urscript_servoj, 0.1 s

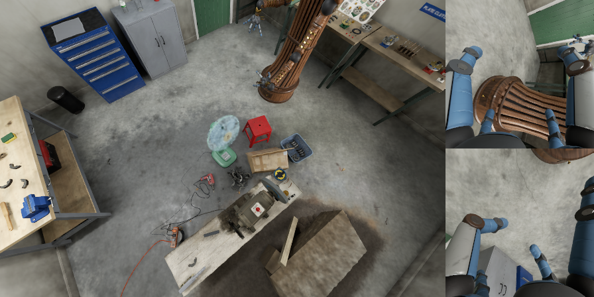R joints -31 -52 57 141 38 -93 -18, 262 -512 794, 15 -9 -98, 95 28 12, 75, tips 0 -47 179, 146 0 157, 0 47 178, -143 0 161. L joints 4 23 12 57 47 -115 93, 589 129 667, -33 -82 -47, 34 -57 75, 195, tips 0 110 179, 110 0 179, 0 -110 179, -110 0 179. Torso joints 334. Base. Camera 1806 1123 2150, -20 -31 -93, -83 56 -1
servoj([-0.5444, -0.9096, 0.9970, 2.4526, 0.6600, -1.6165, -0.3179]) # right
rq_move(158) # right
set_thumb([0.000, -0.047, 0.179]) # right
set_index([0.146, 0.000, 0.157]) # right
set_middle([0.000, 0.047, 0.178]) # right
set_ring([-0.143, 0.000, 0.161]) # right
servoj([0.0709, 0.4058, 0.2116, 0.9908, 0.8216, -2.0101, 1.6274]) # left
rq_move(0) # left
set_thumb([0.000, 0.110, 0.179]) # left
set_index([0.110, 0.000, 0.179]) # left
set_middle([0.000, -0.110, 0.179]) # left
set_ring([-0.110, 0.000, 0.179]) # left
set_torso([0.334])
set_base([0.000, 0.000, 0.0000])

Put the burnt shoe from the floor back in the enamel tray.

set_ring([-0.147, 0.000, 0.156]) # right
servoj([0.0709, 0.4064, 0.2113, 0.9894, 0.8211, -2.0097, 1.6271]) # left
set_base([0.032, -0.051, -0.0002])
